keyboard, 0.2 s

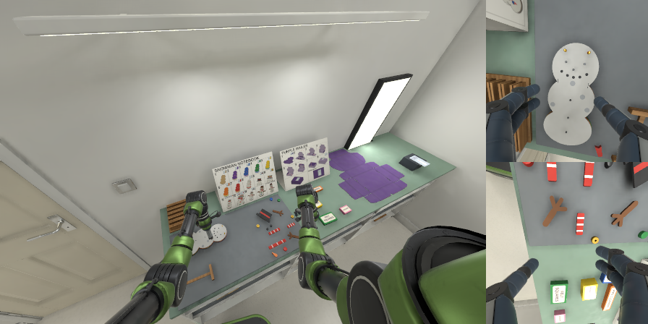R 343 880 465, 5 99 16, -50 -11 86, 86, tips 0 -52 146, 12 51 147, -12 51 147. L -186 885 425, 1 99 15, 39 14 -91, 81, tips 0 50 145, 12 -48 147, -12 -48 147. Base. Camera 1849, 0 68 73, 100 0 0

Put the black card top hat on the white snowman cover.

B -4 -9 3.6
